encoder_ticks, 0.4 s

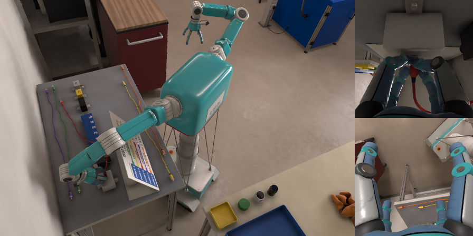R joints 69 108 -42 129 121 -98 -46, 283 -392 318, 0 0 -100, 0 100 0, 126, tips 0 -73 123, 72 0 123, 0 72 123, -72 0 123. L joints 63 100 -122 66 -32 90 -36, 153 641 80, -37 -57 -73, 87 7 -49, 10, tips 0 5 120, 10 0 123, 0 -18 122, -18 0 122. Torso joints 488. Base. Camera -469 993 1419, 31 -54 -78, -82 -57 6
2838,3281,1570,3513,3423,927,1530,126,0,-73,123,72,0,123,0,72,123,-72,0,123,2768,3189,656,2795,1683,3068,1634,10,0,5,120,10,0,123,0,-18,122,-18,0,122,488,0,0,2048

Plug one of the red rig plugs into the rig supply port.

2838,3282,1569,3514,3423,928,1529,126,0,-73,123,72,0,123,0,72,123,-72,0,123,2802,3200,682,2731,1657,3161,1642,45,0,24,123,25,0,123,0,-34,123,-31,0,123,488,0,0,2048
